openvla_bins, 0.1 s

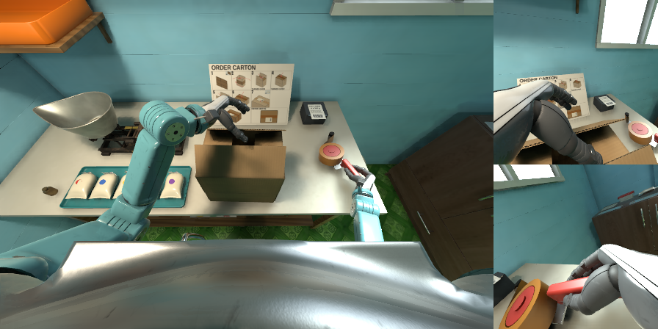R 461 19 726, -22 -55 81, 97 -19 13, 16, tips 11 28 124, 21 58 126, 5 62 125. L -7 -120 476, 71 30 63, -2 91 -41, 90, tips 15 6 124, 21 -99 126, 4 -99 126. Base. Head 0 58. Camera 694, 0 -52 -85

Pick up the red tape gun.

127 114 119 108 131 126 4 129 129 128 128 129 128 128 128 128 128 128 128 128 128 128 242 128 128 128 128 128 128 128 128 128 128 128 128 128 128
